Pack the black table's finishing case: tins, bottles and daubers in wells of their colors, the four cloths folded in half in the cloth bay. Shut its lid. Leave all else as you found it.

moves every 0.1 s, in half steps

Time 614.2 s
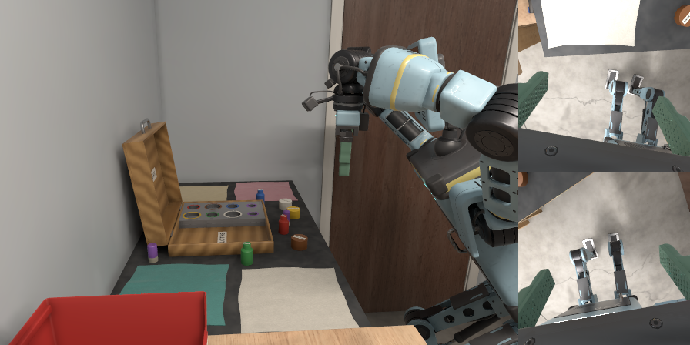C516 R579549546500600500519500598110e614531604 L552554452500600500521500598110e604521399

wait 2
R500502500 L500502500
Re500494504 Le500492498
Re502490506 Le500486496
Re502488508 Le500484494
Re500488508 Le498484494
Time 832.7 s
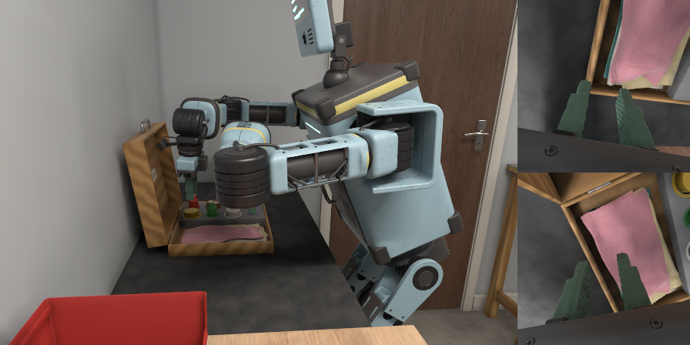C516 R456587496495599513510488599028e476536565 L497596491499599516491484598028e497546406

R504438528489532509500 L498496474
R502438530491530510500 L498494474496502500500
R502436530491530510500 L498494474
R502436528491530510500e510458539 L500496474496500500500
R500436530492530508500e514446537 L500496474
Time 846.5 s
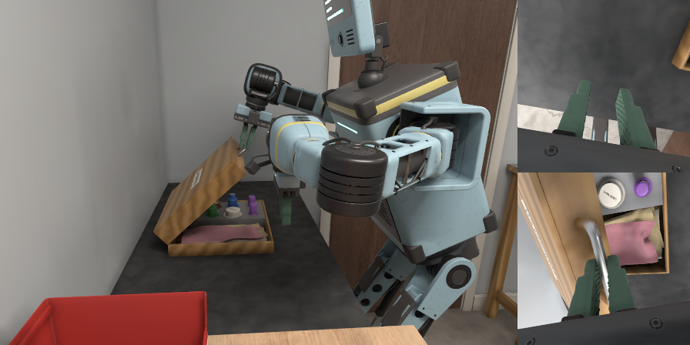C516 R492563534473596498596527510010e513523612 L519590458500600501492499600028e538540383

R526532504500502496500
R530538504500502496500
R534546504500502494500
R538552504500502494500
R536554504500502494500
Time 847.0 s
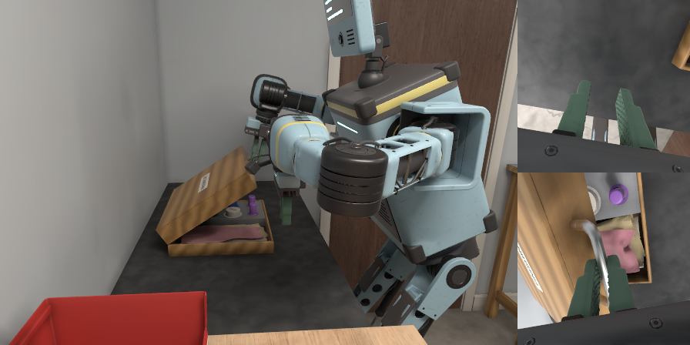C516 R500573535477597498597523510010e513528614 L519590458500600501492499600028e538540383

R534554504500502494500
R532556504500502492500e498524502
R530558504498502492500e500526502
R528560504498502494500e500532500
R524560503500502494500e498532500
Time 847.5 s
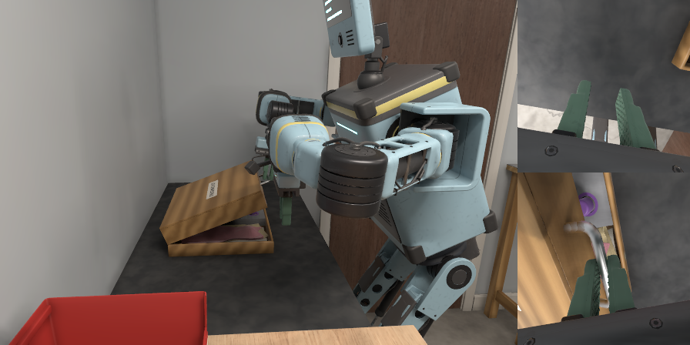C516 R511590536484599499598516510010e513536615 L519590458500600501492499600028e538540383

R520556503500502494500
R516552503500502494500
R512546503500502494500
R510540503
R506532502500502496500
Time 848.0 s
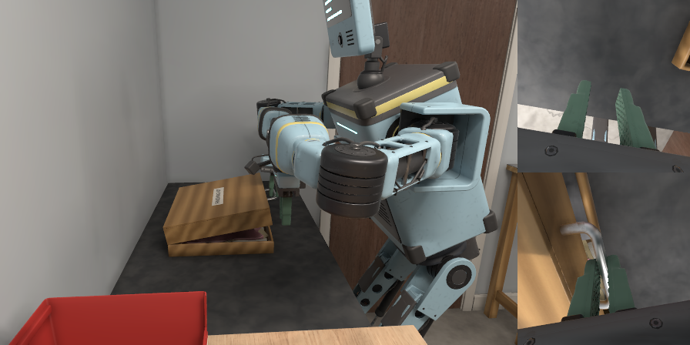C516 R516604537488599499599512510010e512544614 L519590458500600501492499600028e538540383

R504526502
R502514502
hold
hold
hold
R498504500
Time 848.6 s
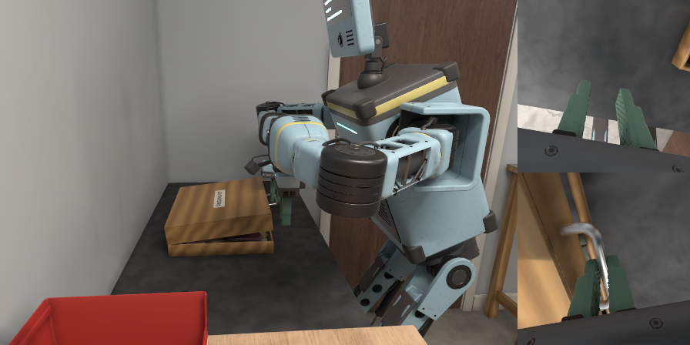C516 R516607537490599499599510510010e512547614 L519590458500600501492499600028e538540383

R500508500500504498500
R500510500
R500510500
R500510500
R500510500500504498500
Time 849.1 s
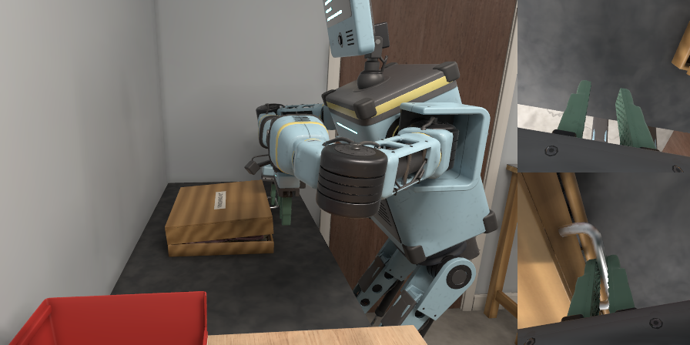C516 R517610537490600499599510510010e512548614 L519590458500600501492499600028e538540383

R500510500
R500510500498502498500
R500510500
R500508500
R500510500
